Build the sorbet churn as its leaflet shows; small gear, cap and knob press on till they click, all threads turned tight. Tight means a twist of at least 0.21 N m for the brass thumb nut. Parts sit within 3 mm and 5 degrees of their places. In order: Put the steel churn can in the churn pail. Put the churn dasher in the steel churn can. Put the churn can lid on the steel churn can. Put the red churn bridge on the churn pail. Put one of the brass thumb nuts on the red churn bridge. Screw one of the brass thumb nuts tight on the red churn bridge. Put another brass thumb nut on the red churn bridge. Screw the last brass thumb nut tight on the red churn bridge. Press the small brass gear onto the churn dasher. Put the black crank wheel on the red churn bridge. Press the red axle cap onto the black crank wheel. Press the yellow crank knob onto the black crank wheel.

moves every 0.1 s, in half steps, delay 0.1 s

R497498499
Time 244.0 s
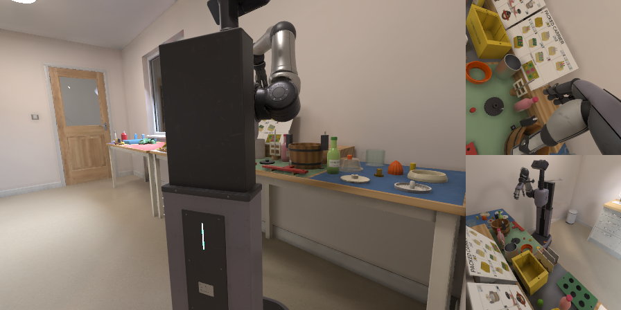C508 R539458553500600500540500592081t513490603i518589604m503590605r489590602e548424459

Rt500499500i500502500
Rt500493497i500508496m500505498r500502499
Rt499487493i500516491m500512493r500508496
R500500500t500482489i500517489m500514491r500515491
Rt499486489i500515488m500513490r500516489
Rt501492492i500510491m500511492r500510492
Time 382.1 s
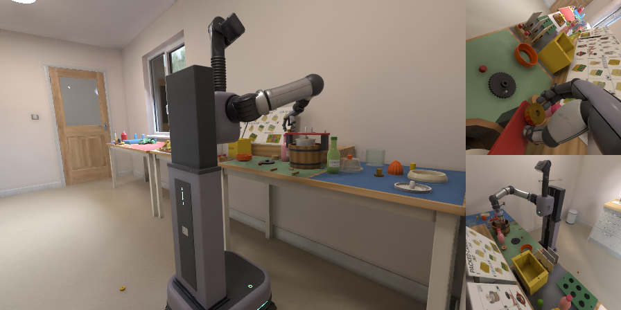C508 R583512574501600498430502572037t513515604i519564605m505564605r492534555e584465488

R492498500501362504500t500505500i500495500m500495500r500500501
R492496500501410502500t500504500i500495500
Rt500502501i500496501m500496501r500500501
Rt500498500i501500500m500496500
Ri500501500m500495500
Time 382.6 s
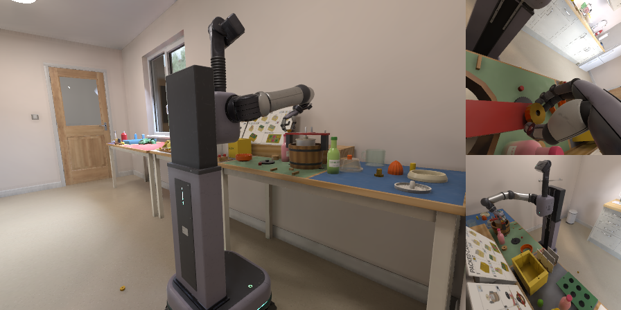C508 R582512574499600500400499498027t513519605i520559606m505558605r492534556e578470510

Rt500501500i500498500m500499500
Rt500508499i500494499m500498499r500500499
Rt500512498i499493498m500496498r500500497
R500500500500530500500t500509498
R500500500499576498500t501510498i499494499e531494425
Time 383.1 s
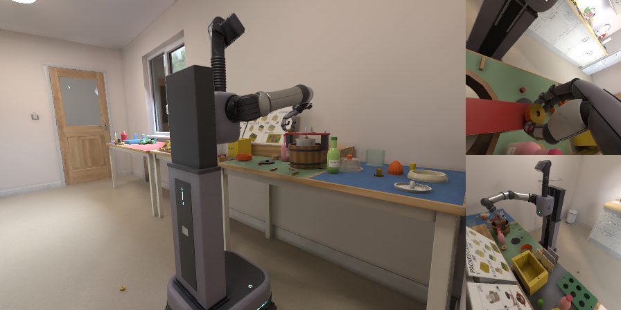C508 R582512574500600500400500497024t513521604i520558605m505556605r492534554e578469509

R500498500500620500500t501512497i499493498m500495498r500500498
R500498500500648500500r500500498
R500498500501660502500t501513497i499492498m500494498r500500498
R498498501503664501500t501514496i499491498m500493498r500500498e504444373
R498498501504660501500t501516496i499490498r500500498
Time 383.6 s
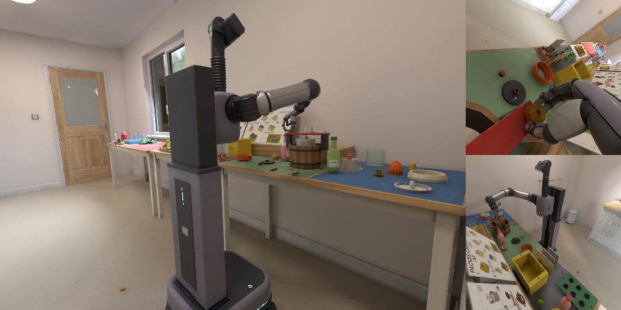C508 R583512574502600498428502569023t513521604i520558605m505556605r492534551e584463487

R496498501504650501500r500500498
R494498502505640503500r500501498
R494498502505632503500t502516495r500501498
R496498501504630501500
R498498501503630501500t505518495i498493498r500501499e354354589
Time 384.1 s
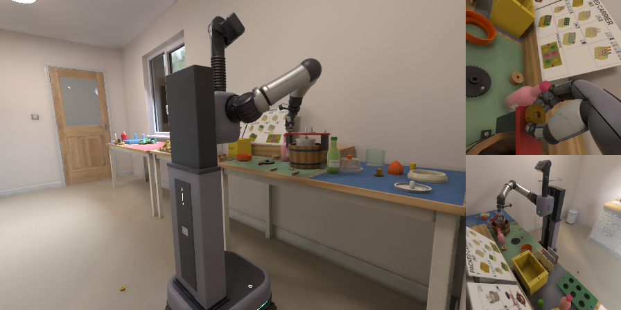C508 R583512574500600499515501599022t510520604i521555605m505555605r492535548e573441482

R500498500502636499500e342380610
R500498500501642497500
R500498500501652497500
R500498500501660496500t507518495e388490623
R499498503501664496500
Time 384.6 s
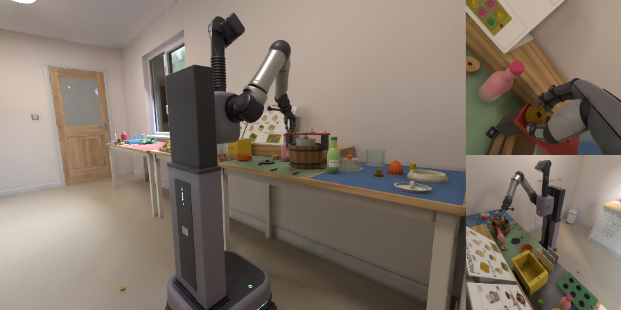C508 R583512573498600500587502549023t511521604i520556605m505555605r492536547e546425503

R499500503499666496500
R497500503499666498500e473562609
R495500504498652501500
R495500504498608501500e511556562
hold
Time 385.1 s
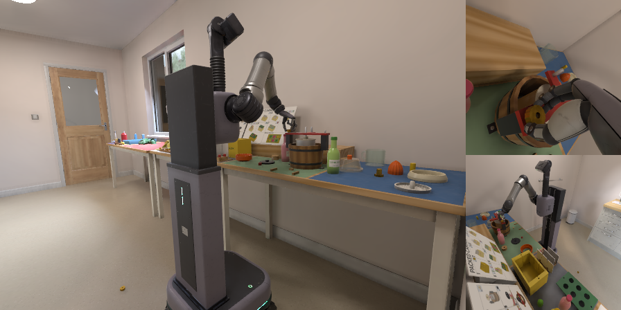C508 R583512573500600501590500457023t512519604i520555605m505554605r492536547e539432520

R497500503498526501500
hold
hold
hold
Rt504512497i499495499m500496499
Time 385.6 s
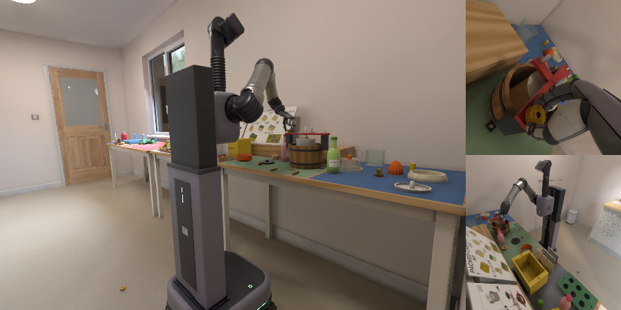C508 R583512573501600500575500434023t512520604i520556605m505555605r492536547e540436524

Rt501503500i500499500m500499500
Rt500499500i500501500m500501500
Rt500498500i500502500m500502500
R497500503t501497500i500504500m500504500
Rt501496500i500506500m500506500r500500501
Rt501496500i500505500m500507500r500499504
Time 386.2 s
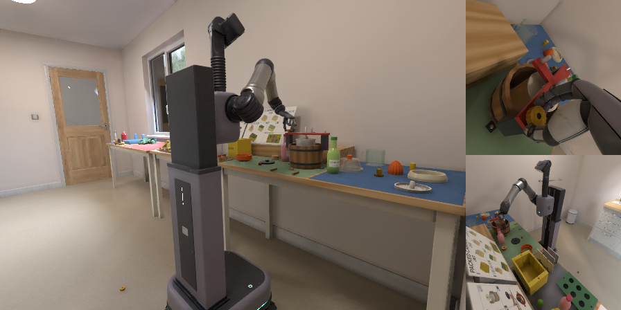C508 R583512573500600500575500434030t512517605i520559605m505558605r492536547e540436524

Rt501498500i500504500r500499504
Rr500499505
Rr500499504
R498500501500486500500t500501500r500499504
R500498500500444500500
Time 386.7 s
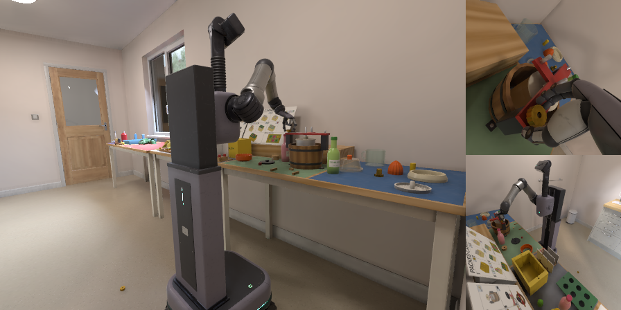C508 R583512574500600500576500435038t513514605i520564605m505564605r492534554e540436524

R500498500500396500500e501448437
R499498498500360500500
R497498499500344500500
R494498500501336502500e548456386
R492498500501336502500
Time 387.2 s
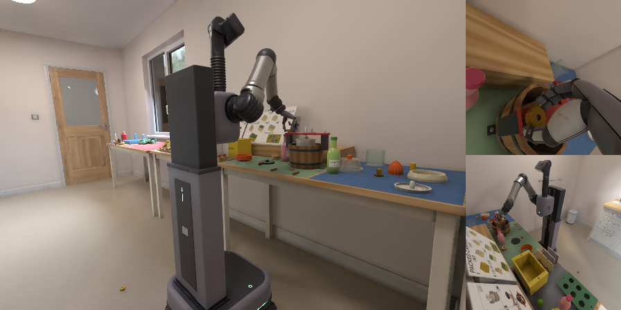C508 R583512574500600499599500511037t513515605i520564605m505564605r492534555e543427510

R492498500501340502500e605506373
R494498500503346501500e632542371
R496500501502354499500e654588370
R501500502504362499500
R504498501504370499500
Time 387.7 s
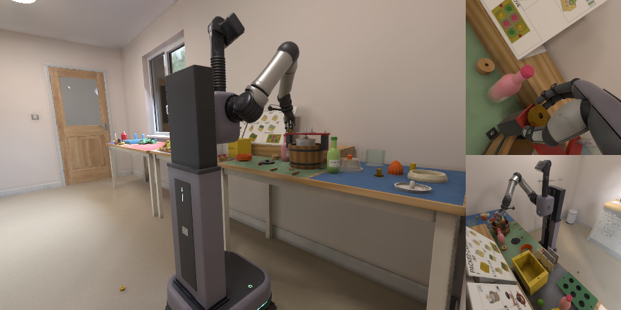C508 R582512574499600498551502586037t513515605i520564605m505564605r492534555e560430491

R508498500504374501500
R506498498503374501500
R506498498503364501500
R501498497503352501500
R499498498503342501500
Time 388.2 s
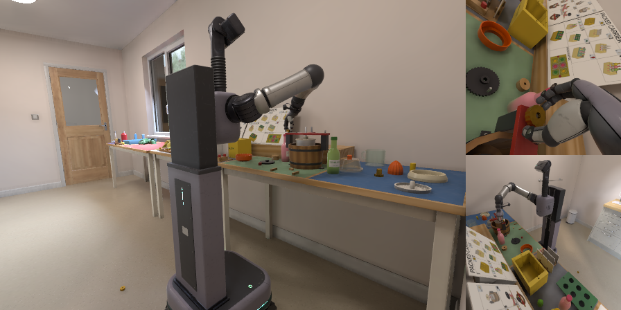C508 R583512574501600498461502592037t513515605i520564605m505564605r492534555e583459482

R496498501503336503500t500503500i500497500m501497500e503570616
R494498502503332503500t500504500i500498500m500498500
R494498502501336504500t500502500m500498500
R494498500501372504500t500505500i500495500m500495500
R494498500501420502500t500505500m500495500
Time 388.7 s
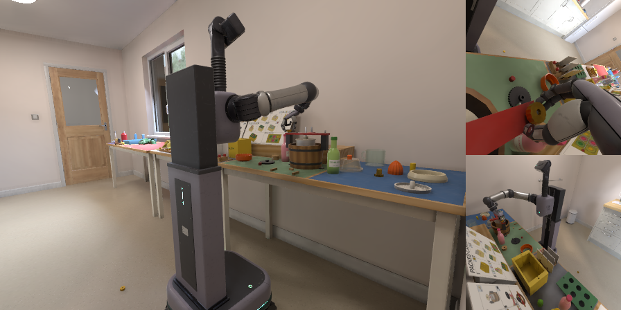C508 R583512574501600500402501521032t513517605i520562605m505562605r492534555e582468500

Ri500495500m500495500
Rt500500499i500500499m500495500
R497498499t500501500i500499500m500499500
Rt500508498i500496499m500497498r500500499
Rt501514497i499493499m500495498r500500497
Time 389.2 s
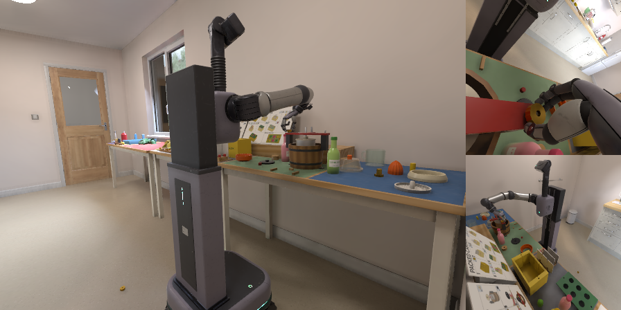C508 R582512574500600500400500496025t513520605i520558605m505557605r492534555e578470510

R497498499500502500500
R497498499500538500500m500495498
R497498499499586498500i499493498r500500498e534490414
R497498499499628498500m500495498r500500498
R499498498500652500500t502514496m500495498r500500498
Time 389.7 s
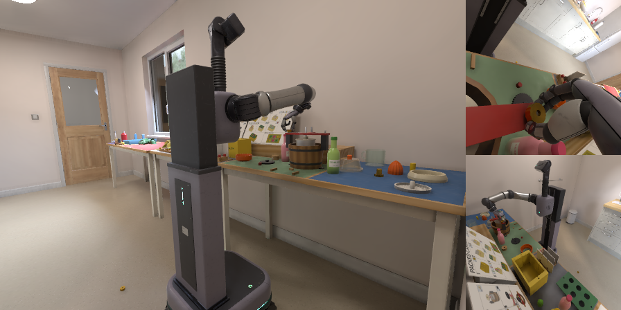C508 R583512574501600499404501528023t512521604i520558605m505556605r492534551e582469501

R500498500503662501500t503515496i499492498m500494498r500500498
R498498501503664501500t503517495i499491498m500493498r500500498e499440377
R496496501505658503500r500501498
R494496502505648503500r500501498
R492498502505638503500
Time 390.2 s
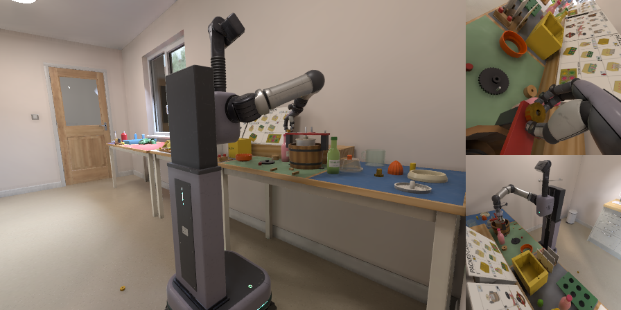C508 R583512574501600498475502597022t513522604i521557605m505555605r492535548e582457480

R492498502504632501500
R494498502503630501500r500501499
R496498501502632499500
R498496501502638499500t507518495i499494498r500501499e333384617
R500496500501644497500
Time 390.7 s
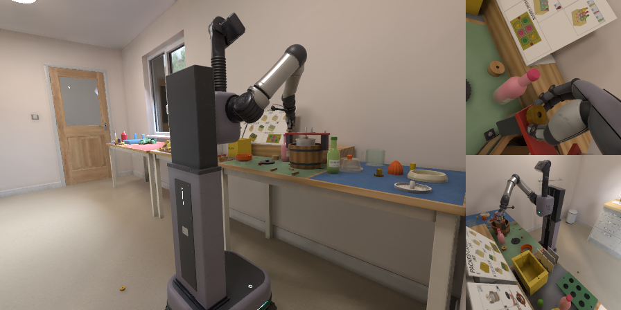C508 R582512574499600499557502582023t509521604i520556605m505556605r492536547e559430491

R502496499501654496500t509518495
R501498502501660496500e394498623
R499498503501666496500
R497498505499666496500e455550612
R497498505499666498500e488568604
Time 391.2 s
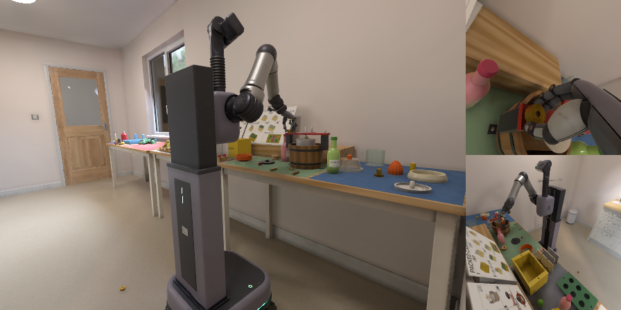C508 R583512573499600500600501504023t513520604i520556605m505555605r492536547e541426509

R495498506497644499500e521572579
R497498503498598501500
R497498503498554501500
hold
hold
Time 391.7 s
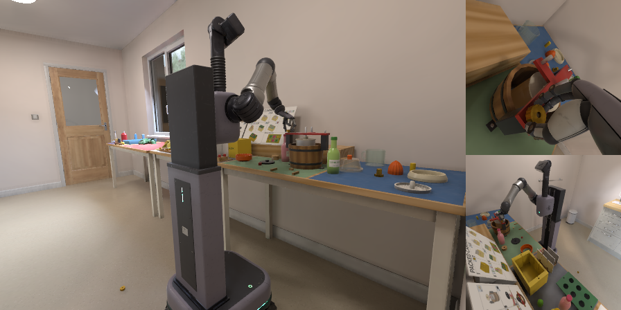C508 R583512573500600500576500435023t513520604i520556605m505556605r492536547e542436523

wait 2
Rt502510498i499496500m500496499
Rt500501500i500499500m500499500
Rt500499500i500501500m500501500
Rt501498500i500503500m500503500
Rt501497500i500504500m500504500
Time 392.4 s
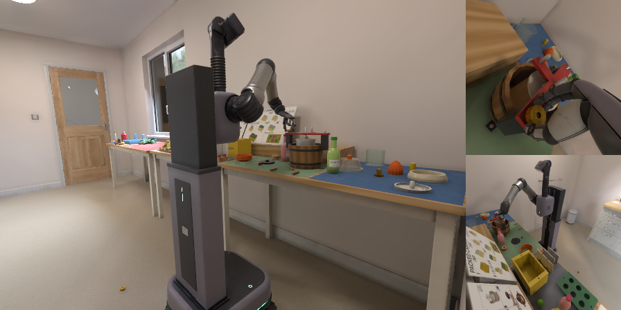C508 R583512573500600500575500434027t512518605i520558605m505558606r492536547e542437524

Rt501495500i500506500m500506500r500499502
Rt500496500i500504500r500499504
Rt500498500i500503500r500499504
Rr500499505
Rr500499505
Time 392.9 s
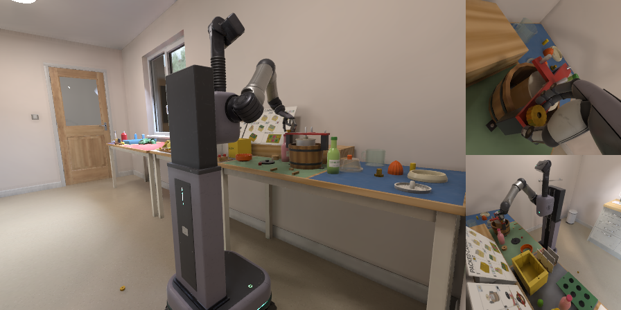C508 R583512574500600500575500434037t513514605i520563605m505564606r492535551e542437524

R498500501500478500500
R500500500500432500500
R500498500500386500500r500500501e505446429
R499496498500356500500
R497496499500340500500e537448390
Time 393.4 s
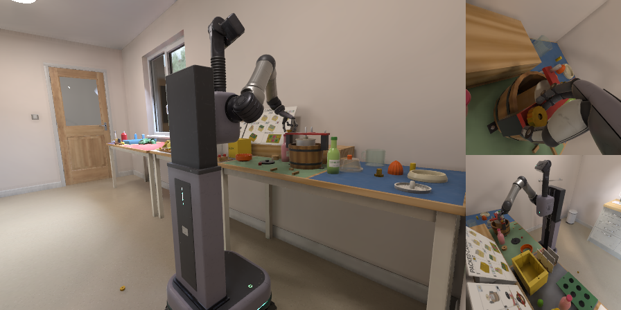C508 R583512574500600500596500473037t513514605i520564605m505564606r492534555e542431516

R494498500500336500500
R492500500500336500500e579486377
R492500500503342501500e602514376
R494500502503350501500e625548375
R498498501503360501500e641588381
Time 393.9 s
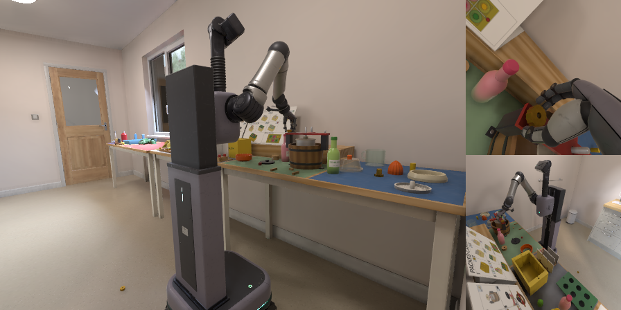C508 R582512574499600499571501570037t513514605i520564605m505564606r492534555e557428494

R501498502502368499500
R504498501504374499500
R506498498504376499500
R506498498502374499500
R503498497502364499500
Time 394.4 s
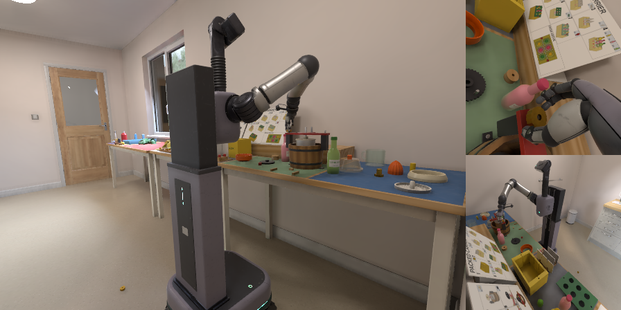C508 R582512574500600499503501600037t513514605i520564605m505564606r492534555e576446480

R502498499503350501500e539608553
R498498501503340503500
R496498501503334503500t500503500i500498500m500497500
R494498502503332503500t500504499m500498499
R494498500503334503500t500502500m500498500
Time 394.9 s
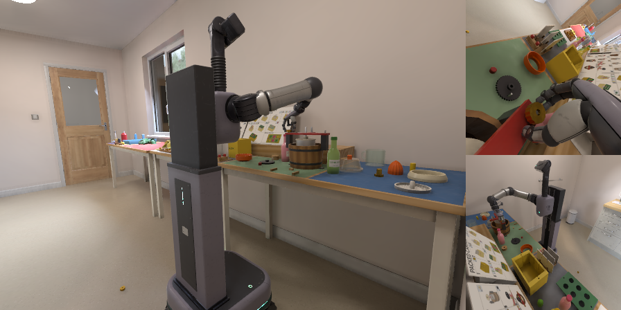C508 R583512574501600499413501549033t513516604i520562605m505562605r492534555e583467495

R492498500501370504500t500505500i500495500m500495500
R494498500501418502500
Rt500504500i500495500m500495500
Rt499501500i499500500m500495500
R497498499t500501500i499499500m500499500
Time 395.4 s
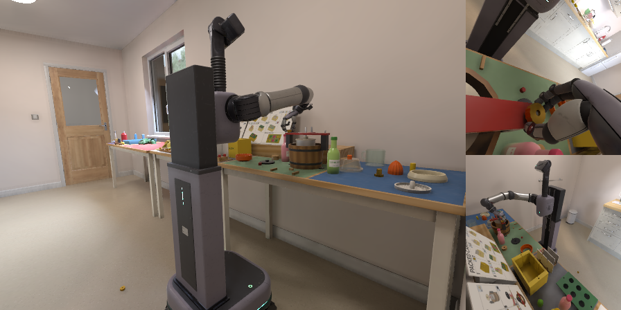C508 R582512574499600501400499495025t513520605i520559605m505557606r492534555e578470510

Rt500508498i499496499m500497498r500500499
Rt501515496i499492498m500494497r500500497
R497498499500504500500t501512497i500494499m500495498
R497498499499540498500i500493498m500494498e521502460
R497498499499588498500r500500498
R499498498499630498500r500500498
